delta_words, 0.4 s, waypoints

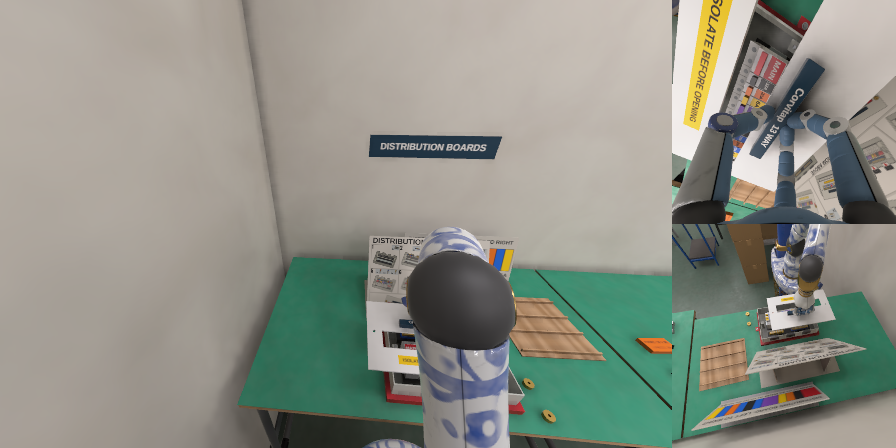R 251 565 406, -3 100 -6, 9 6 99, 12, tips 0 -20 147, 7 8 143, -7 8 142. Base. Camera 721, 0 51 86, 100 0 0

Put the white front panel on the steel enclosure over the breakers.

R right 67 down 20 near 3 tipnear 1 tipright 1 close 12t500515493i493491494m507492495 B500500500
